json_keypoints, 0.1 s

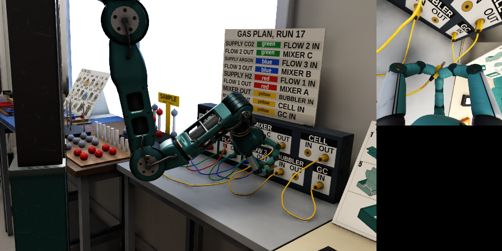R 497 -5 110, 67 -9 -74, 15 -96 25, 11, tips 0 -17 136, 7 4 132, -14 8 136. Base. Camera -50 -882 456, 31 93 -22, 95 -31 3
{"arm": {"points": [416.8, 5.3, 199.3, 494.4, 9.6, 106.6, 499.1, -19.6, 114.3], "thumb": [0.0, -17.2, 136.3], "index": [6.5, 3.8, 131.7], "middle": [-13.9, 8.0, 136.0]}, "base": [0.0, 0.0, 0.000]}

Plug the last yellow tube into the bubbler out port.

{"arm": {"points": [444.5, 2.5, 188.2, 522.5, 22.9, 98.8, 530.2, 5.1, 103.7], "thumb": [0.0, -11.8, 132.9], "index": [5.9, 3.9, 131.7], "middle": [-6.4, 4.1, 131.0]}, "base": [0.2, 0.0, -0.001]}
